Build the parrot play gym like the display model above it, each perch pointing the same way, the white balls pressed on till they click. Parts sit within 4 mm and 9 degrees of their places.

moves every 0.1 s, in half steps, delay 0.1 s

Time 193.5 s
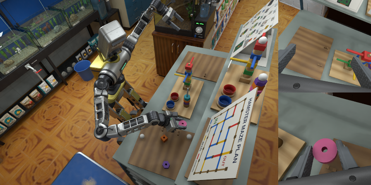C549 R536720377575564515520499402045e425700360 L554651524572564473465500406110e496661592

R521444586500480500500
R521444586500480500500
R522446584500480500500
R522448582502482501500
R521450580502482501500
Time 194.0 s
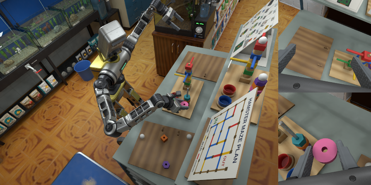C549 R542705400571564528538499407045e439697363 L554651524572564473465500406110e496661592

R514458564501486498500
R510472542501490498500
R505486520
hold
hold
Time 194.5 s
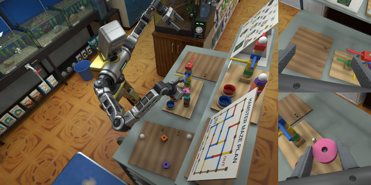C549 R545696414568564537548500412045e450694368 L554651524572564473465500406110e496661592

R500500500
R501500502
R507502514
R514502524
R520504534498500501500
R523504539
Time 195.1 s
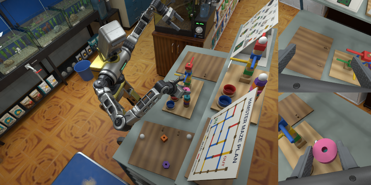C549 R547696417568564537548500412045e452694369 L554651524572564473465500406110e496661592

R520502534
R514504524
R507508512
R503514505
R499520502
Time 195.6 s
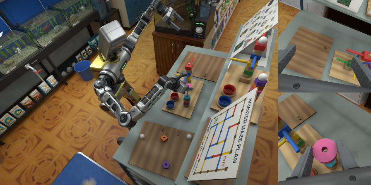C549 R551697425567565536548499412045e458693373 L554651524572564473465500406110e496661592

R500522500
R500534500
R500548500
R498564499
R500568500
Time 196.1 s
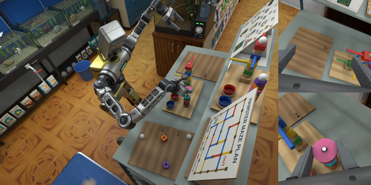C549 R551706425567565536548499412045e456698372 L554651524572564473465500406110e496661592

R500558500
R500544500
R500524500
R500508500
hold
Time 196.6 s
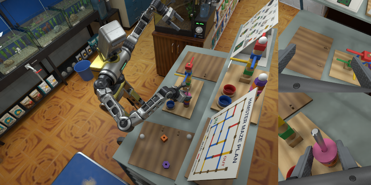C549 R551719425567564536548499412045e454704372 L554651524572564473465500406110e496661592

hold
R500500500500500500517
hold
hold
hold
R491490494
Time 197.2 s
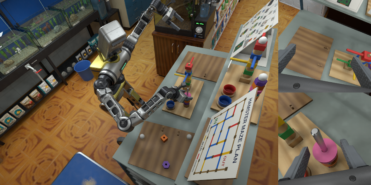C549 R551719425567564536548499412062e454704372 L554651524572564473465500406110e496661592

R475474485
R456468472
R443472456500498500500
R439490441500496500497e425484462
R438514428500496500500e416492466
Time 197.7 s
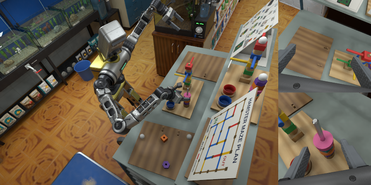C549 R543713419567564536548499412062e446702367 L554651524572564473465500406110e496661592

R438528420501494502500
R439534418501494502500
R439534418500494500497
R438534420500494500500
R439532418500494500500
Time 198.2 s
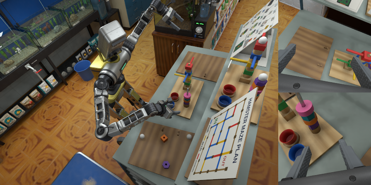C549 R526720398565564540552500415056e422701360 L554651524572564473465500406110e496661592

R439534418500494500500
R439534418500494500495
R439534418
R441534418500494500500
R441532418
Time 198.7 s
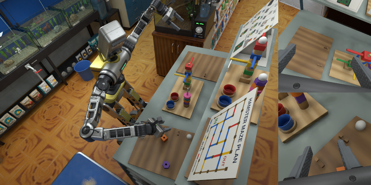C549 R510729376564564543556500417051e403696359 L554651524572564473465500406110e496661592

R448528431498494499497
R460522448
R475514469499498502500
R489506487
R499502498
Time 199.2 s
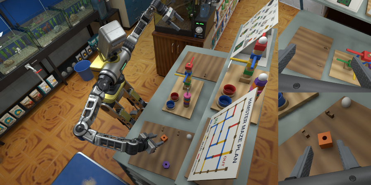C549 R498735360562564545559499419048e396692360 L554651524572564473465500406110e496661592

hold
hold
R512512509
R524524519500498500500
R531532523
R531532523
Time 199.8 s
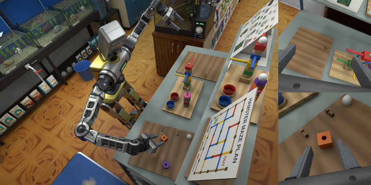C549 R500738361561565545560500420048e398694360 L554651524572564473465500406110e496661592

R528530520
R523524516501500498500
R512514509
R503506503500500500500
R500500500
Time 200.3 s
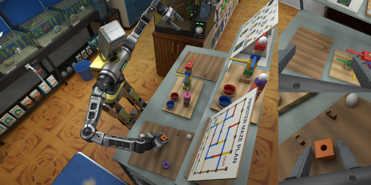C549 R506745366562564546560500420048e404700360 L554651524572564473465500406110e496661592

R500500500500500500460
R500500500500500500460
R500500500500500500461
hold
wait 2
R501474502
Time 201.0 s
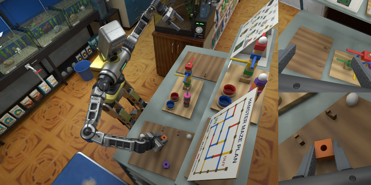C549 R506745366562564546560500420031e404700360 L554651524572564473465500406110e496661592

R506448510500498500500
R519434532500492500500
R535432557500486500500e538498496
R546434570500484500500
R550436577500482500500
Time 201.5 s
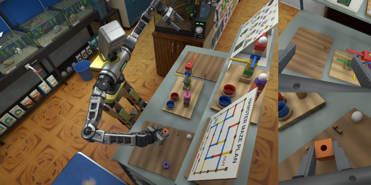C549 R510732372559564549564500423031e407699359 L554651524572564473465500406110e496661592

R550438579500482500500
R550436577500482500500
R548436577501482498500
R548438577501482498500
R550438577500482500500
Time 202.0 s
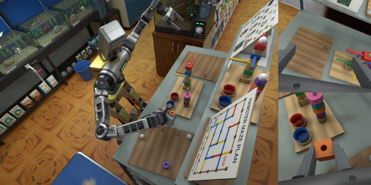C549 R524715393550564558576499435031e427700360 L554651524572564473465500406110e496661592

R550438577500482500500
R548438577500482500500
R545440572500484500500
R536452559500488500500
R526466542501492498500
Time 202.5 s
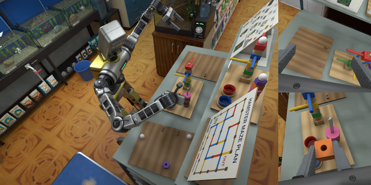C549 R536698414539564566586500449031e451694368 L554651524572564473465500406110e496661592

R513482520501496498500
R505496505500498500500
hold
hold
R513500505
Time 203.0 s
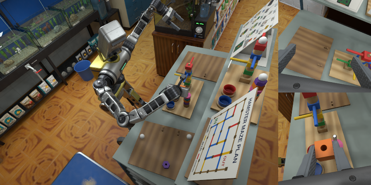C549 R540694420537564567588500453031e457692372 L554651524572564473465500406110e496661592

R528502513
R536504522
R538504522
R534502519502500501500
R527502515
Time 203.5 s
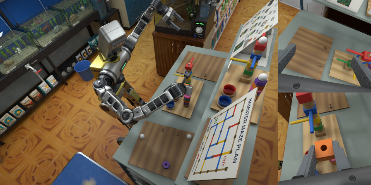C549 R547695423536564567588500453031e463691376 L554651524572564473465500406110e496661592

R514510508
R503516503
R500518500
R501514498
R500510500
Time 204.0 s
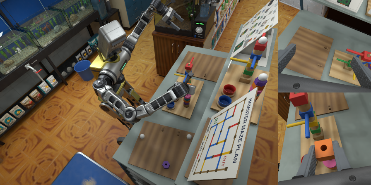C549 R550697425536564568588500453031e465691379 L554651524572564473465500406110e496661592

hold
hold
hold
R500516500
R500534500
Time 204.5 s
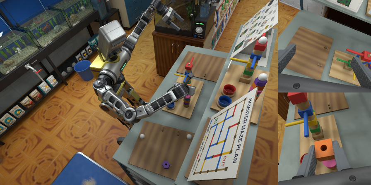C549 R551699425536564568588500453031e465692379 L554651524572564473465500406110e496661592

R500552500
R500556500
R498548499
R498534499
R500520500
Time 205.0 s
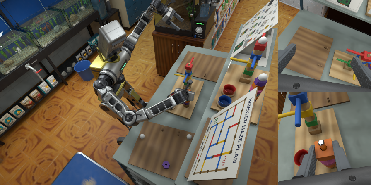C549 R550712425536564568588500453031e463699378 L554651524572564473465500406110e496661592

hold
hold
hold
R500498500500500500517
hold
hold
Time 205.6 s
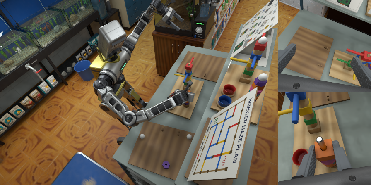C549 R550713425536564568588500453046e463700378 L554651524572564473465500406110e496661592

hold
R494492490
R484476473
R473468452500504500500
R463472435500510500500
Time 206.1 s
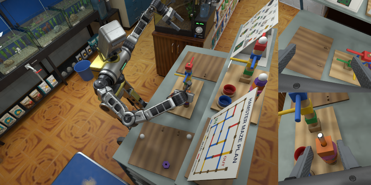C549 R548710422536564568588500452048e461699376 L554651524572564473465500406110e496661592

R457490421500518500500
R450514413500526500500
R447528408500532500500e403506452
R447534408500534500500
R447532408500532500500
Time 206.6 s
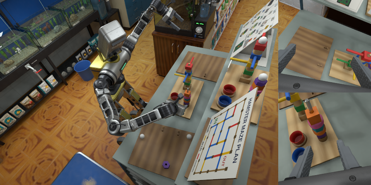C549 R536711399551564558575500434048e442699365 L554651524572564473465500406110e496661592

R447532408500532500500
R448532406499534502500
R448532406499534502500
R446532405500532500503
R446534407500532500500
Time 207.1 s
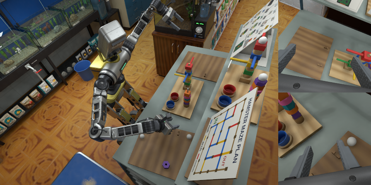C549 R522720374566564539551500414048e417698359 L554651524572564473465500406110e496661592

R446532407500532500500
R446532405500534500500
R446532405500534500500
R444534405500532500500
R444532405500532500500
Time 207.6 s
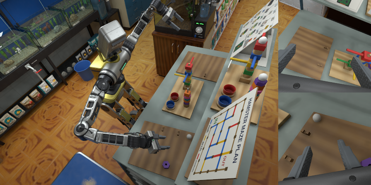C549 R507729349575564518523500403051e398692360 L554651524572564473465500406110e496661592

R444532407500534500500
R451528419499530502500
R462522439499522502500
R479514463500512500500
R492506483500506500500
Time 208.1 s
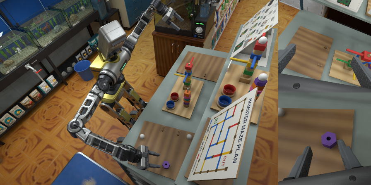C549 R495736328577564499498500400051e390686362 L554651524572564473465500406110e496661592

hold
hold
R499500502
R508506502
R521516499
R533524498
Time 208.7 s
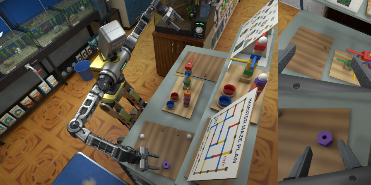C549 R495736327577564497496500400051e390686362 L554651524572564473465500406110e496661592

R538528497
R537528499
R531524500498502499500
R521516499
R510506501
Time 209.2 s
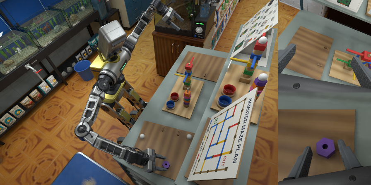C549 R504743326577564497496500400051e398694360 L554651524572564473465500406110e496661592

hold
hold
R498500499500500500460
R498500499500500500460
R500500500500500500465
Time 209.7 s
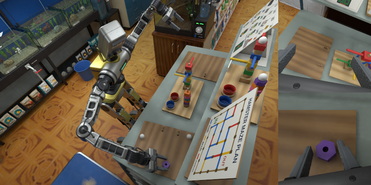C549 R505744327577564496495500400036e399695360 L554651524572564473465500406110e496661592

hold
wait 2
R501478502
R504454509500498500500
R514444533500492500500
R528446559500488500500
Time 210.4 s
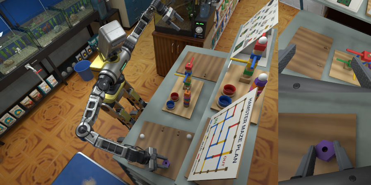C549 R505740327577564497496500400035e399694360 L554651524572564473465500406110e496661592

R538452578500486500500
R541454587500484500500
R541456589502482501500
R541456587500482500500e530504495
R541458587501482498500e538504496
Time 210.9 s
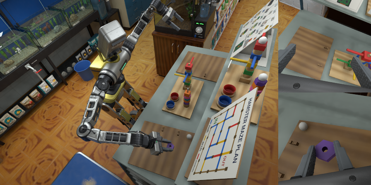C549 R515726347576564507509500400035e402694359 L554651524572564473465500406110e496661592

R543458590501482498500e542508497
R541456589500482500500e548510498
R541456587500482500500e554508500
R541456587502482501500e560504501
R541458587502484501500
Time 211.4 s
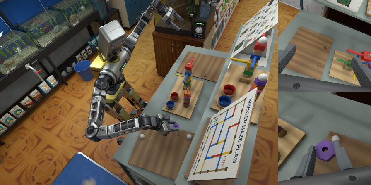C549 R526715371574564519526500403035e414696359 L554651524572564473465500406110e496660592

R541456587500484500500
R539456589500482500500
R539456589500482500500
R539458587500484500500
R540458585501484498500
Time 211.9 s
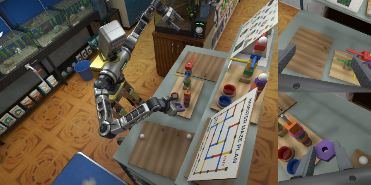C549 R536703395570564531541500409035e433695361 L554651524572564473465500406110e496661592

R539460582501484498500
R530468566500486500500
R519478544500492500500
R509488521500496500500
hold
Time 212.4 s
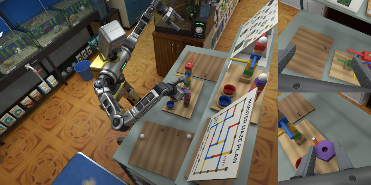C549 R545694414566564540552500415035e450692368 L554651524572564473465500406110e496661592

R500500500
hold
R501500502
R507502512
R514502524
R518504534
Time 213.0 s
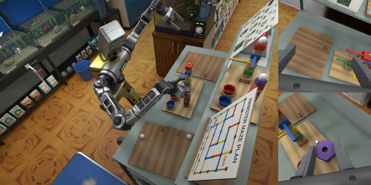C549 R546694416565564540552500415035e451692368 L554651524572564473465500406110e496661592

R520504536
R518504534
R514504526
R507508514
R501516504
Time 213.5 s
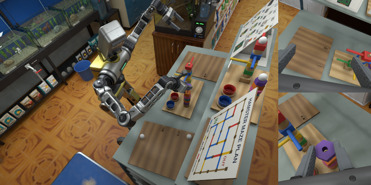C549 R551695425565564540552500415035e457691372 L554651524572564473465500406110e496661592

R500522500
R501522498
R500524500
R500530500
R500530500
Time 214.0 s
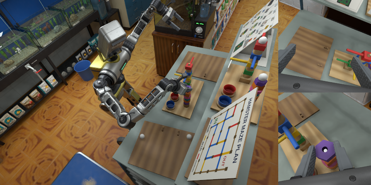C549 R551701425565564540552500415035e457694372 L554651524572564473465500406110e496661592

R500526500
R500516500
hold
hold
hold
R500500500500500500517
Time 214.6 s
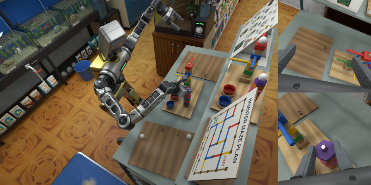C549 R551705425565564540552500415035e456697372 L554651524572564473465500406110e496661592

hold
hold
hold
R491492496
R475476485
R458468472499502502500
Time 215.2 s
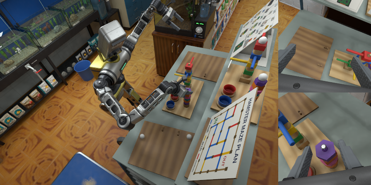C549 R550705425565564540552500415052e455697371 L554651524572564473465500406110e496661592

R442474462498504508500
R431494455496508514500
R422522449494514521500
R417542445493518527500
R416548443492518529500
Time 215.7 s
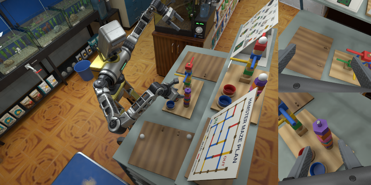C549 R534702414562571534547502412052e443693364 L554651524572564473465500406110e496661592

R416548443492518529497
R416546443492518529500
R413546444492518529500
R413546444492518529500
R415546445492518529500
